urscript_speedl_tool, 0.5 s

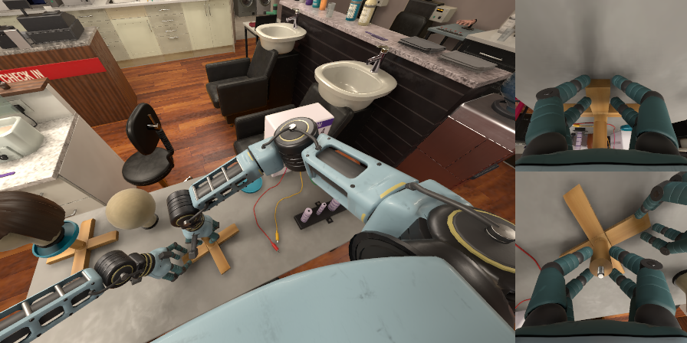R -176 600 174, 0 100 0, -99 0 -13, 21, tips 18 -19 131, 19 19 131, -19 19 131, -19 -19 131. L -269 684 114, 37 90 23, -54 1 84, 28, tips 18 22 131, 19 -22 131, -19 -23 131, -19 23 131. Base. Camera 710, 0 80 60, 100 0 0

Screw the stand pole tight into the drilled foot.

speedl(in_tool([0.002, 0.000, 0.003, 0.00, 0.00, 0.03]), a=5) # right
rq_move(233) # right
set_thumb([0.000, 0.013, 0.000]) # right
set_index([0.000, -0.013, 0.000]) # right
set_middle([0.000, -0.014, -0.001]) # right
set_ring([0.000, 0.016, -0.001]) # right
speedl(in_tool([0.000, 0.000, 0.000, 0.00, 0.00, 0.00]), a=5) # left
rq_move(190) # left
set_thumb([0.000, 0.000, 0.000]) # left
set_index([0.000, 0.000, 0.000]) # left
set_middle([0.000, 0.000, 0.000]) # left
set_ring([0.000, 0.000, 0.000]) # left
set_base([0.000, 0.000, 0.000])
